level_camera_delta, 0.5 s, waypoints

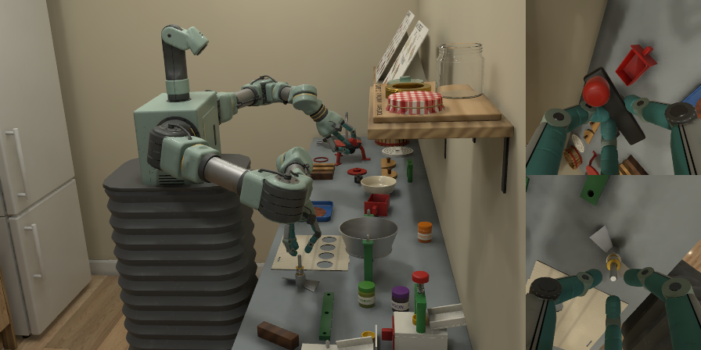R 54 687 1506, 0 100 0, -99 0 15, 29, tips 0 -23 147, 19 11 147, -20 11 147. L 260 545 2000, 62 77 16, -50 54 -68, 13, tips 0 22 146, 6 -9 141, -6 -9 141. Base. Camera 800, -2 30 95, 100 6 0

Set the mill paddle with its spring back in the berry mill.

R498538500500500500499t500501500i500500500m501500500 L500500500500500500507t500467479i476520476m524520477 B500500500
